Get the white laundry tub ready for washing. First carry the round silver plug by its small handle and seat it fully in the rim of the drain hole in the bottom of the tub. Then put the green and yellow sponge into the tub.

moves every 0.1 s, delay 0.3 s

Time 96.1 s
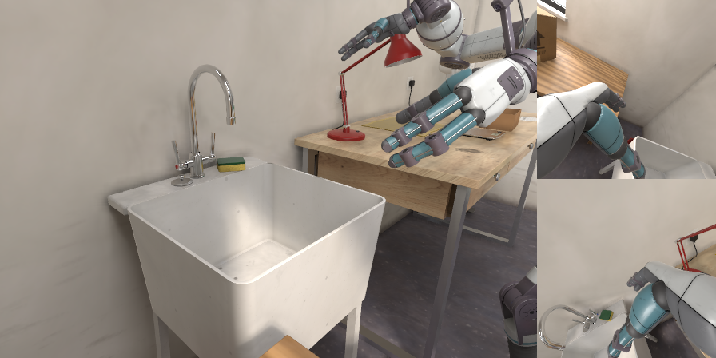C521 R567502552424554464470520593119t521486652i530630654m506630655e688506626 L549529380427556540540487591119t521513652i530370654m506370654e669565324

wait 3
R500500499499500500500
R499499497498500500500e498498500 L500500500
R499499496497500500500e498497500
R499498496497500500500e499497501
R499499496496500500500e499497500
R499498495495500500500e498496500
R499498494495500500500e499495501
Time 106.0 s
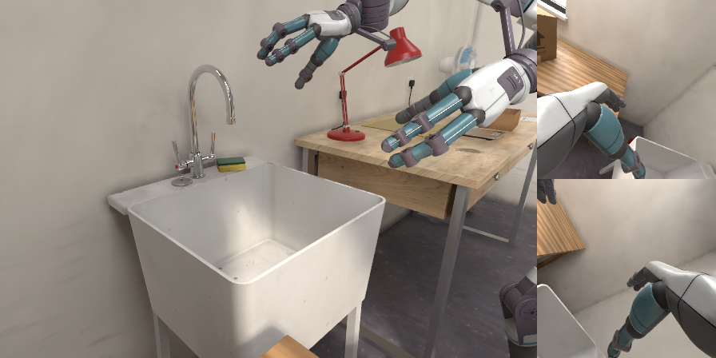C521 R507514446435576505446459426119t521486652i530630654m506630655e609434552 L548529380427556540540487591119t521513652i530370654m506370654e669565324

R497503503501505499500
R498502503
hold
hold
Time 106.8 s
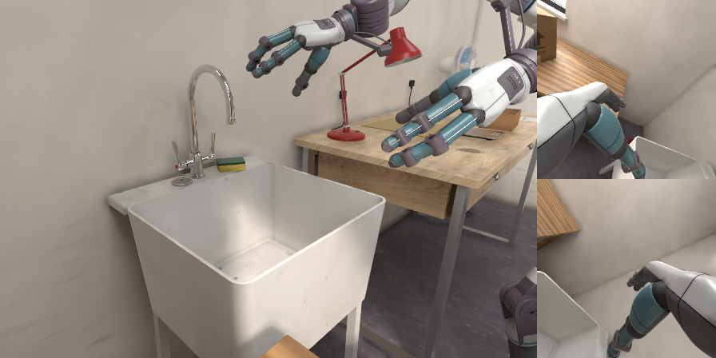C521 R504518449438577515436462433119t521486652i530630654m506630655e608432547 L549529380427556540540487591119t521513652i530370654m506370654e669565324

R499511500e492528514 L500510500500500499500e499523515
R499520501500500499500e487546521 L500518501e497534521
R498521502e487553524 L498519501e495539521
R499524501e487558523 L498523501e493542521
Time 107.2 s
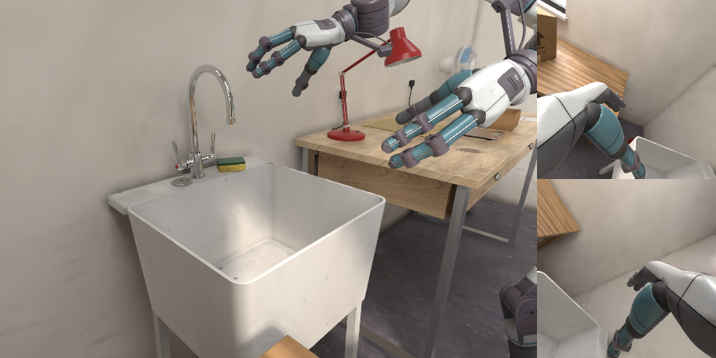C521 R504520448439577515436463433119t521486652i530630654m506630655e606437549 L549531380428556540540487591119t521513652i530370654m506370654e669569327

R500524500500500500500e487562521 L500524500500500500500e494544522
R500525500e488564519 L501526500e497544524
R500523500e491555514 L501523500e496538519
R500522500e492549510 L500522500e495534515
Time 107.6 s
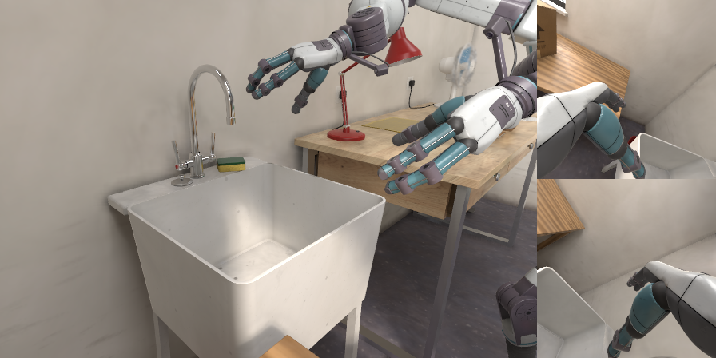C521 R504531449440578515435463433119t521486652i530630654m506630655e601461558 L548541380428557540540486591119t521513652i530370654m506370654e667586336

R500519500e494545509 L499520500e494532514
R501520500e494545508 L500521500e495532514
R500520500e495543506 L500520500e495530513
R500520500e495541505 L500520500e496529511
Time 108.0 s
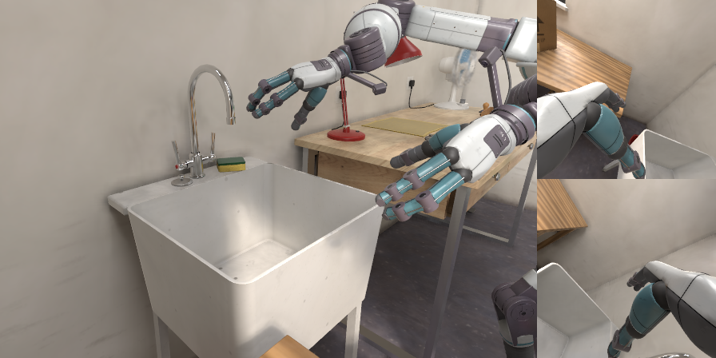C521 R504542449440578515435463433119t521486652i530630654m506630655e598483563 L548552380428557540540486591119t521513652i530370654m506370654e666602343

R500520500e495541504 L500520500e496528512
R500519499e496539503 L500519500e496527512
R500519500e496538503 L500519500e496526511
R500519500e496538502 L500520501e498527511
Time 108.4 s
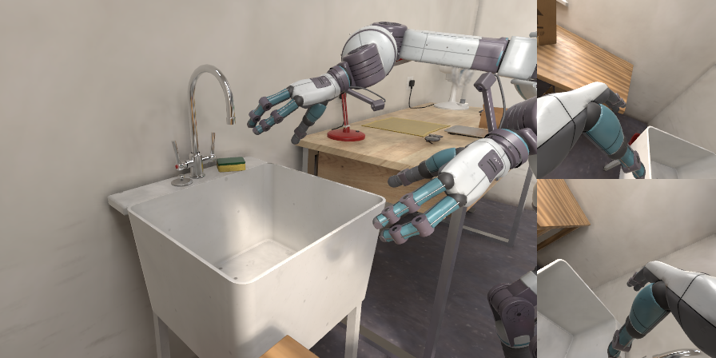C521 R504550449440578515436463433119t521486652i530630654m506630655e596501566 L549561380428557540540486591119t521513652i530370654m506370654e664614348

R500520500500500501500e496538502 L500519501e498526511
R500519500e497537501 L500518500e497525511
R500518500e497537501 L499519500e498525512
R500519500e497537501 L499520500e499525511
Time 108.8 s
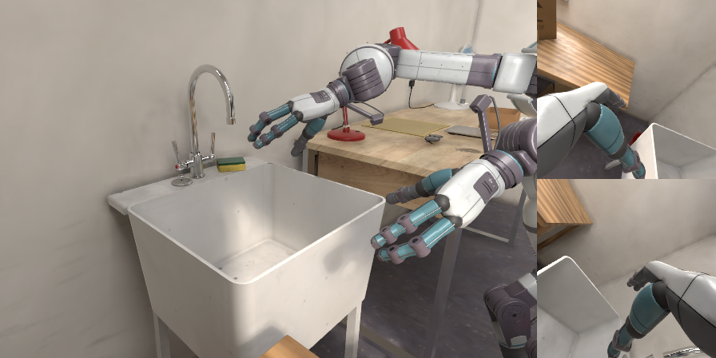C521 R504557449439578515436463433119t521486652i530630654m506630655e594517567 L549568380428557540540486591119t521513652i530370654m506370654e663625353

R500520500e497537500 L500519500e499525512
R499519500e497537500 L500519500e499525512
R500519500e497538500 L500519500500500501500e498525512
R500520501e497541499 L500520500e497527514
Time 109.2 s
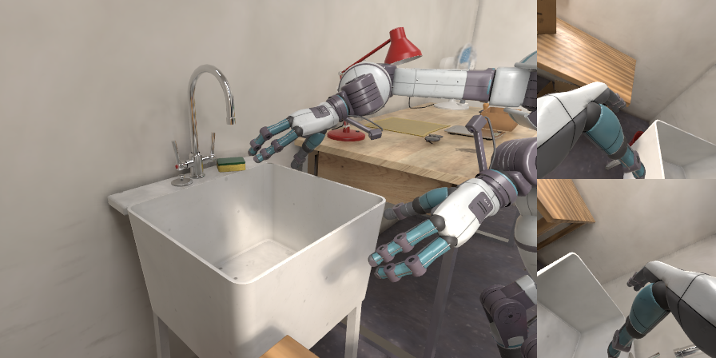C521 R504565449439578515436463433119t521486652i530630654m506630654e593532568 L549576380428557540540486591119t521513652i530370654m506370654e662635358

R500523500e497548498 L500522500e497529518
R499523500e497550497 L499522500e496529520
R500519500e497548496 L499520500e493527520
R500514500501500501500e497544496 L500515500e489525519
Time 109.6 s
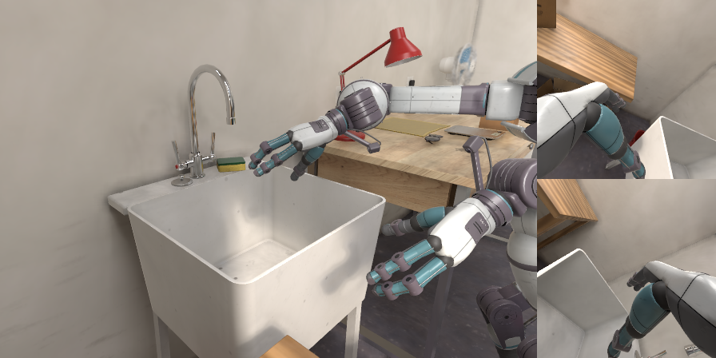C521 R504575449439578515436463433119t521486652i530630654m506630655e592550567 L549586380428556540540487591119t521513652i530370654m506370654e661647364

R501509500e498538494 L501509501e490519519
Re500530494 Le493511519
R500499500
hold
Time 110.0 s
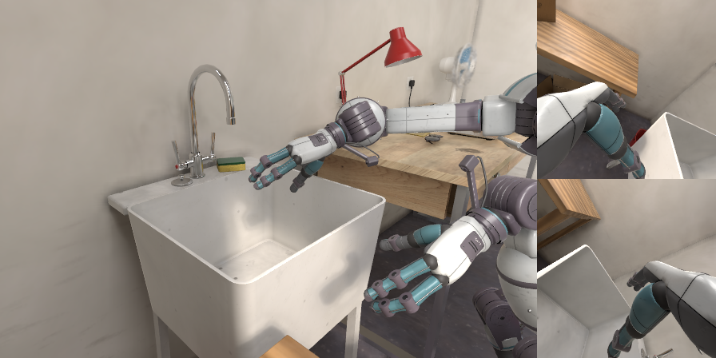C521 R504580449439577516436463433119t521486652i530630654m506630655e591569566 L549591380428556540540487591119t521513652i530370654m506370654e657657372

hold
hold
hold
hold
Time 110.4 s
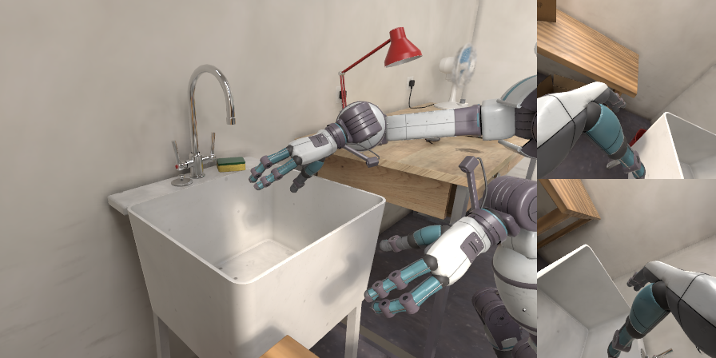C521 R504580449438577516436463433119t521486652i530630654m506630655e591572565 L549591380427556540540487591119t521513652i530370654m506370654e656658375

R500502498
R499503496501499500500e499497499
R497505494501498499500e497489499
R496506493502497499500e496482500
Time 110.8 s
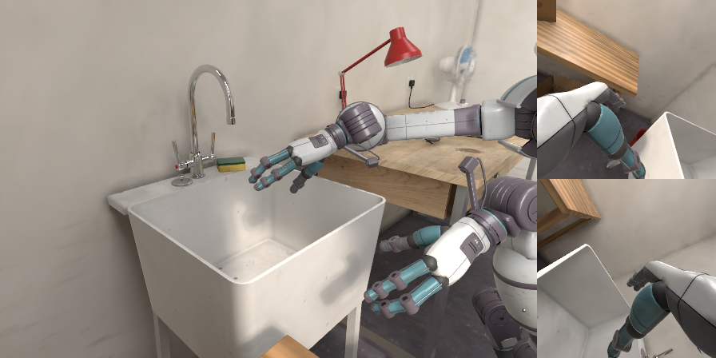C521 R504580448438577516436463433119t521486652i530630654m506630655e591572564 L549591380427556540540487591119t521513652i530370654m506370654e656658374

R496508492502496499500e496478500
R495509493502496498500e496473500
R493510495503497497500e495469498
R492511498503497497500e496466499
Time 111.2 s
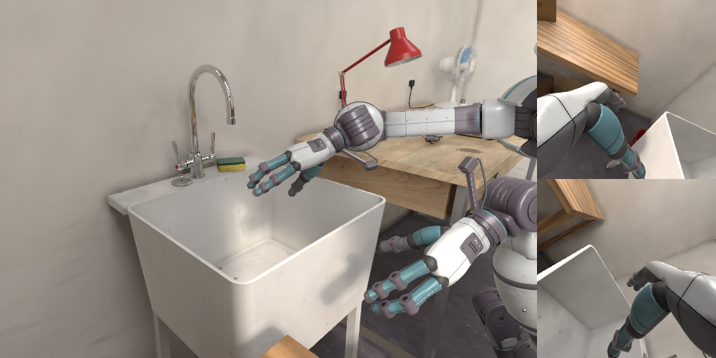C521 R502583446438577516439465429119t521486652i530630654m506630654e589566564 L549591380427556540540487591119t521513652i530370654m506370654e656658374

R490511501503497497500e498464501
R488510507503498497500e500462502
R486508512503499497500e501463501
R485506516503500497500e502462500
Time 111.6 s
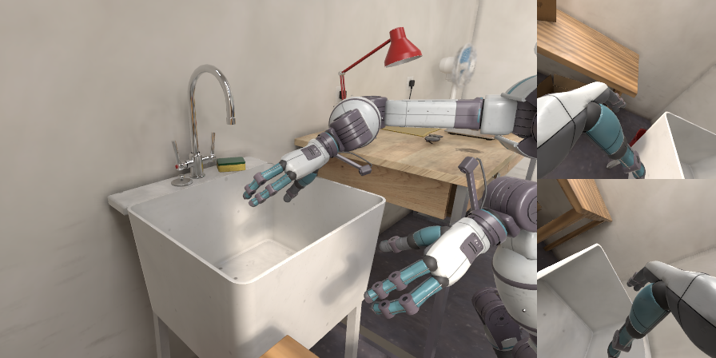C521 R499587445441579517440471425119t521486652i530630654m506630655e588552564 L549591380427556540540487591119t521513652i530370654m506370654e656658374

R485505519502501497500e503463500
R485502521502501498500e505463501
R485501524502502498500e506468502
R486498524501502498500e505471501
